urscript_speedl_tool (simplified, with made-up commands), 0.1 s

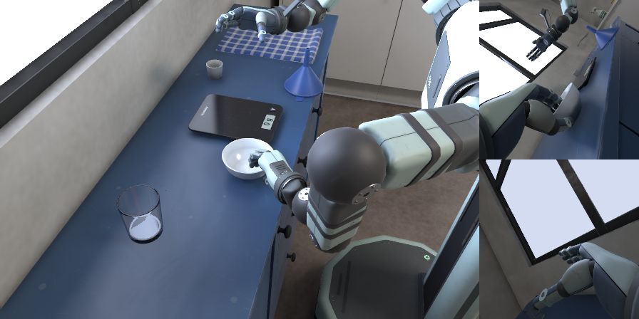R 1 416 878, -30 2 -96, -92 -28 28, 81, tips 13 -10 103, 18 89 104, 3 90 105, -11 90 102. L 49 646 666, -34 77 53, 28 62 -73, 23, tips 13 -22 104, 18 -57 105, 3 -59 105, -10 -59 102. Camera 1482, -1 68 74, 100 1 0

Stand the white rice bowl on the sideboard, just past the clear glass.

right: speedl(in_tool([0.003, -0.003, -0.001, 0.00, 0.00, 0.00]), a=5)
right: rq_move(0)
right: set_thumb([0.000, 0.000, 0.000])
right: set_index([0.000, 0.000, 0.000])
right: set_middle([0.000, 0.000, 0.000])
right: set_ring([0.000, 0.000, 0.000])
left: speedl(in_tool([-0.008, -0.003, 0.003, 0.00, 0.00, 0.00]), a=5)
left: rq_move(173)
left: set_thumb([0.000, 0.000, 0.000])
left: set_index([0.000, 0.000, 0.000])
left: set_middle([0.000, 0.000, 0.000])
left: set_ring([0.000, 0.000, 0.000])
